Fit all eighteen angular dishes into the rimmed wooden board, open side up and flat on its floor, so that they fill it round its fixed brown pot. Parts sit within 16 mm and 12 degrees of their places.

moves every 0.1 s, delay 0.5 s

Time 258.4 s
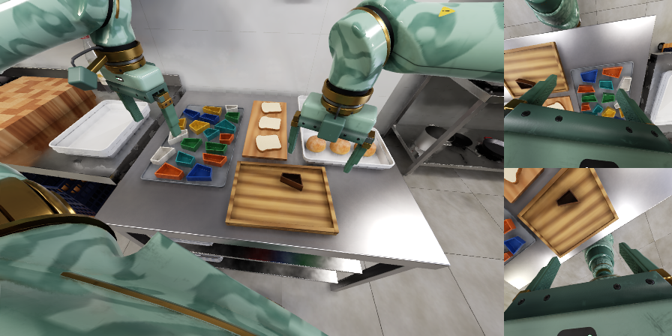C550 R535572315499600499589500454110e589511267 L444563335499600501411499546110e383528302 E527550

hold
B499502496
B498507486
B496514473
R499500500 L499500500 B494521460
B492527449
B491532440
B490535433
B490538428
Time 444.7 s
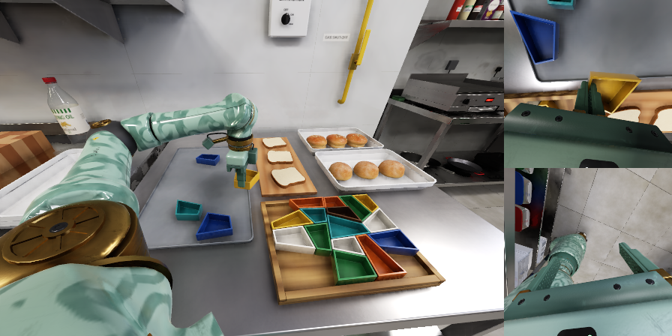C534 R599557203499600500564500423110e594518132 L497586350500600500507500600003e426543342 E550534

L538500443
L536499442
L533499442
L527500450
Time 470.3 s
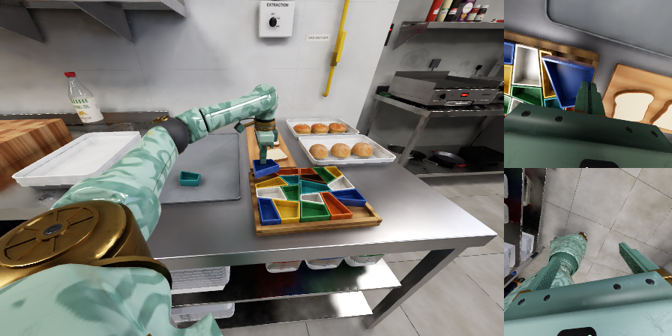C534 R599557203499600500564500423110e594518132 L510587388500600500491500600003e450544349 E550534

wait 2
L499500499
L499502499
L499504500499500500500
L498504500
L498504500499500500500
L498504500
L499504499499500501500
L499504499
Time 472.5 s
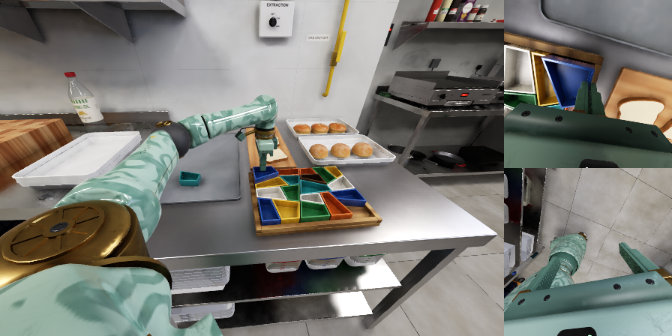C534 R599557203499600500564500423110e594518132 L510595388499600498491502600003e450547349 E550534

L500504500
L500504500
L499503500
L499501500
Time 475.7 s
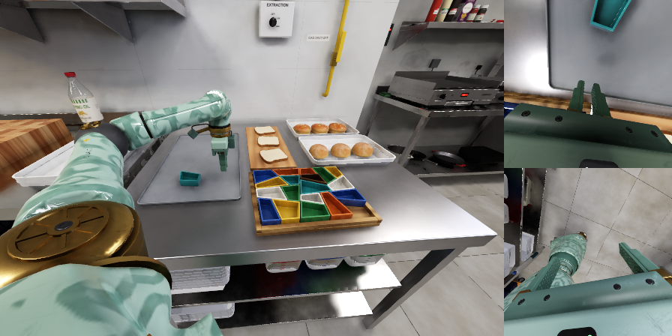C534 R599557203499600500564500423110e594518132 L468590381500600500498500600015e410542333 E550534

L492506499
hold
hold
hold
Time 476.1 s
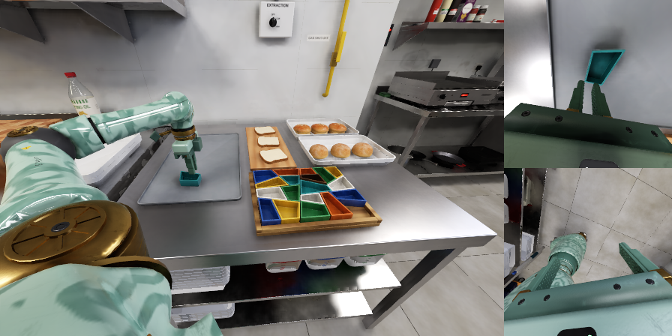C534 R599557203499600500564500423110e594518132 L444591378501600500503500600015e398540320 E550534

hold
hold
L500504499
L499510499500501501500
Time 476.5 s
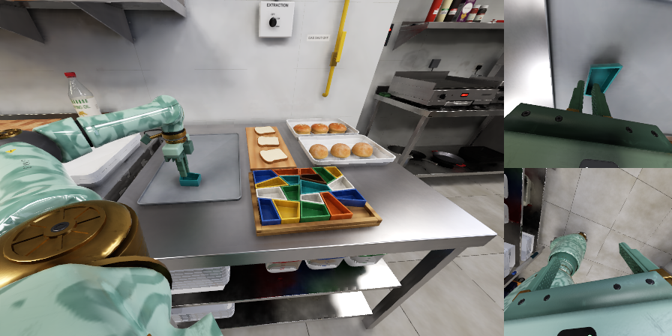C534 R599557203499600500564500423110e594518132 L440593377500600500503500600015e397540319 E550534

L499515500
L499517500
L499516500
L500512500
L500507500
L500504499
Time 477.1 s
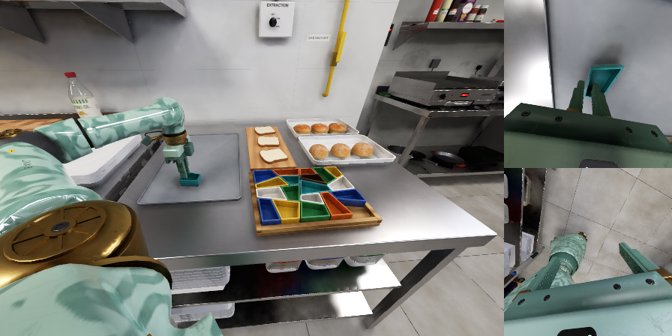C534 R599557203499600500564500423110e594518132 L440596377499600500503500600015e397541319 E550534

hold
L500500500500500500485
hold
hold
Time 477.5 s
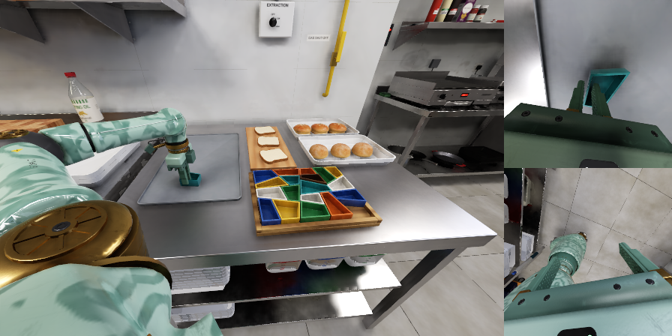C534 R599557203499600500564500423110e594518132 L440602377499600500504500600015e397541320 E550534

hold
L500499500
L499494500
L500487500
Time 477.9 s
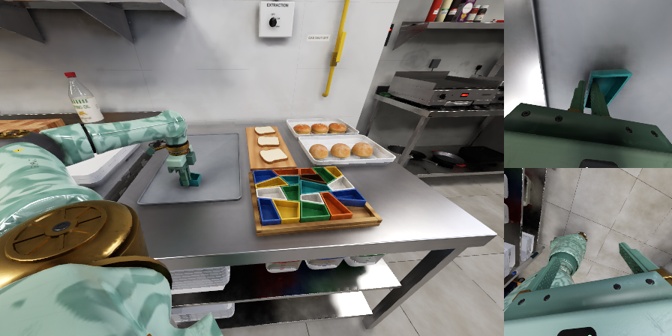C534 R599557203499600500564500423110e594518132 L440603377499600500503500600004e397541320 E550534

L503476498
L509467497e501499501
L521468493500499500500e506499507
L535474489e511498513
L548485485499499500500e517501520
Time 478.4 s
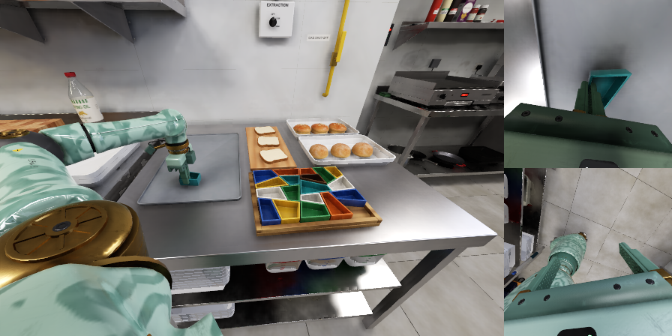C534 R599557203499600500564500423110e594518132 L440600377499600500503500600003e397540319 E550534

L557494483499499500500
L561498482500498500500
L561500481
L561499481500499499500
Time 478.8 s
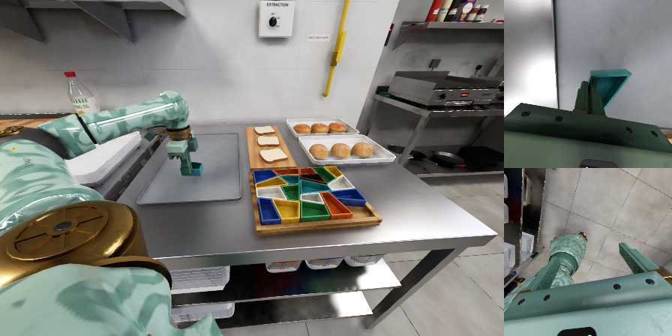C534 R599556202499600500564500423110e594518132 L449587374499600500502500600003e399539322 E550534

L561499481500498499500
L560499481
L560500481500499499500
L560500482500498499500e552503518
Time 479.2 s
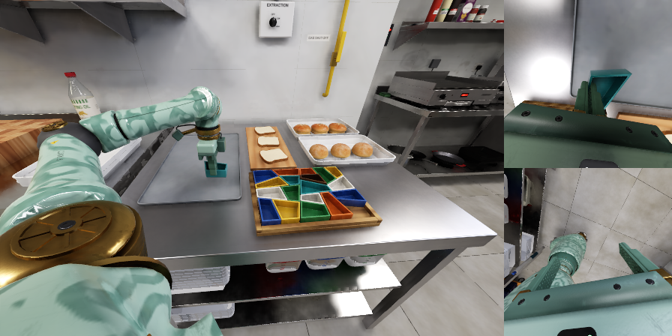C534 R599557203499600500564500423110e594518132 L475586367498600500500500600003e412542334 E550534

L560499482
L561498481500498499500
L561499481
L560500482500498499500
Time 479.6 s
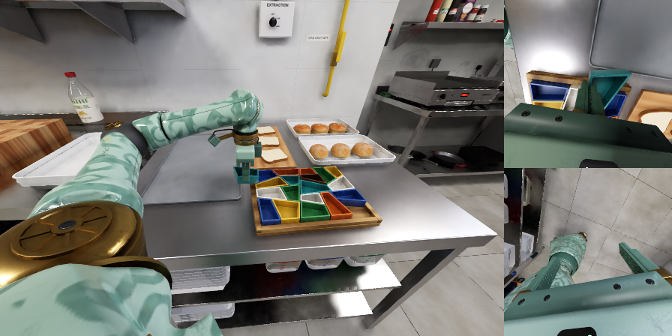C534 R599557203499600500564500423110e594518132 L502586359499600500498500600003e433546345 E550534

L560500482
L561499482501498499500
L561499482
L560499483500498499500
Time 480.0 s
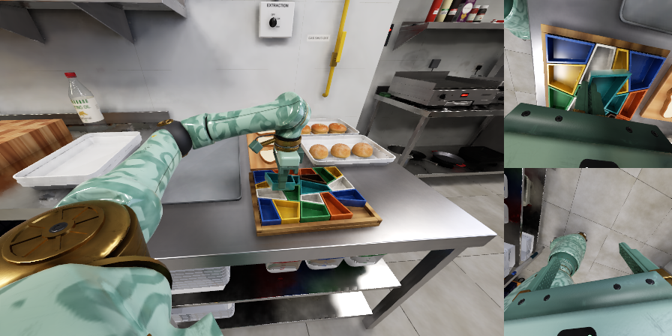C534 R599557203499600500564500423110e594518132 L529586351499600500495500600003e458546350 E550534

L557499484
L547500487501499499500
L534501490
L519502495501499498500
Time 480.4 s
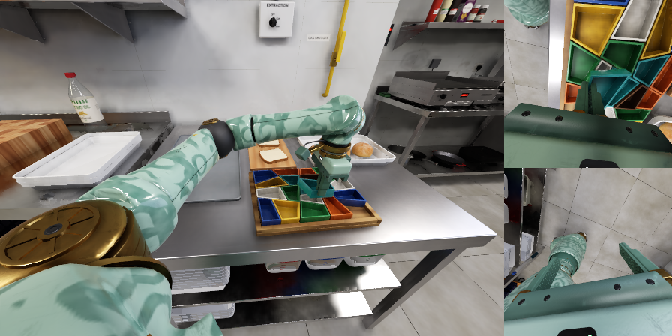C534 R599557203499600500564500423110e594518132 L555586342499600500493500600003e485545346 E550534

L508503499
hold
hold
hold
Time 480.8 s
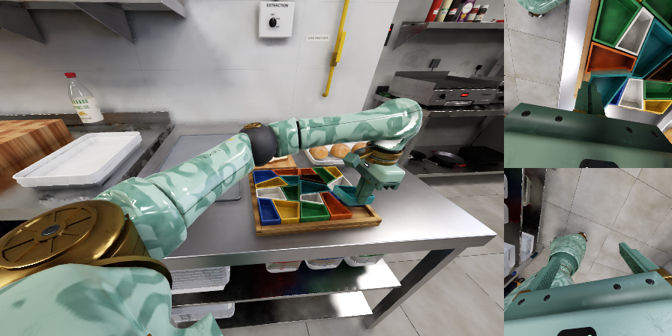C534 R599557203499600500564500423110e594518132 L576587336498600499491500600003e505544335 E550534

hold
hold
hold
hold
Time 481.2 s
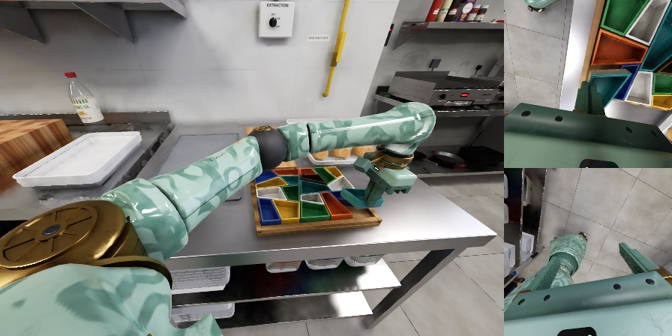C534 R599557203499600500564500423110e594518132 L578588336500600500490500600003e507544334 E550534

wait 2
L500501500
L500503499
L500504499501500501500
L500504499
L501504499501500500500
L501504499
L500504499501500500500
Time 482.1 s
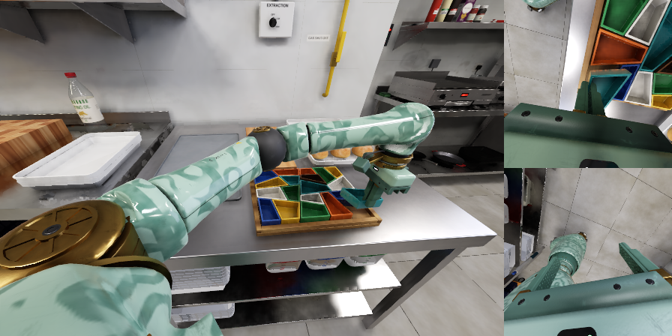C534 R599557203499600500564500423110e594518132 L578588336500600500490500600003e507545334 E550534

L499504499
L499504499
L499504500
L499504501
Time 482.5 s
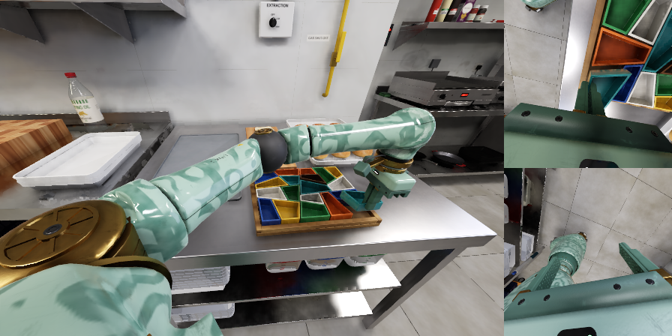C534 R599557203499600500564500423110e594518132 L579591335499600501490499600003e507546333 E550534

L498504501
L497504501
L497504501
L498504501
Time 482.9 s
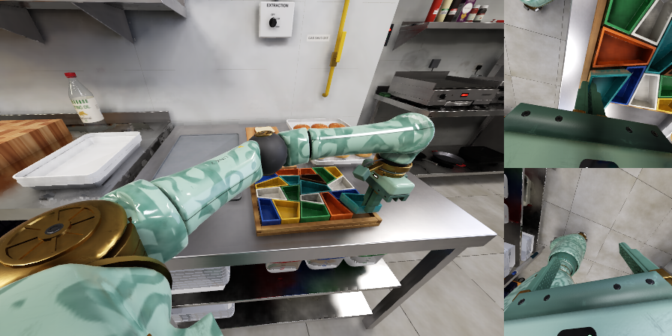C534 R599557203499600500564500423110e594518132 L579593335499600502490498599003e507547333 E550534

L499504501
L500504500
L500504500
L500505499
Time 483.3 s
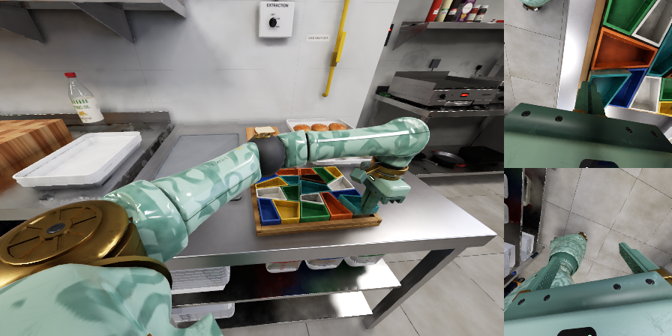C534 R599557203499600500564500423110e594518132 L578595336499600502490498599003e506549334 E550534

L500505499
L500504499
L500504499
L500503499
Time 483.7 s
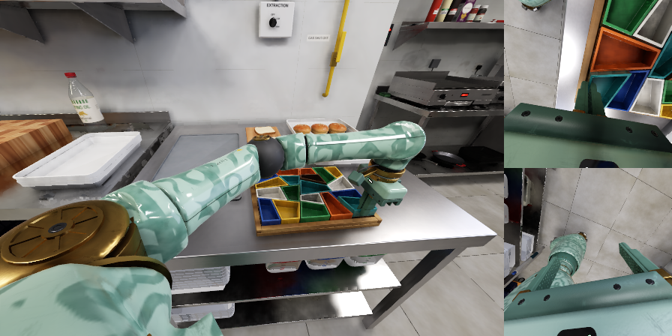C534 R599557203499600500564500423110e594518132 L578597336499600502490498600003e506550334 E550534

L499501500
hold
hold
L500501500500500500510
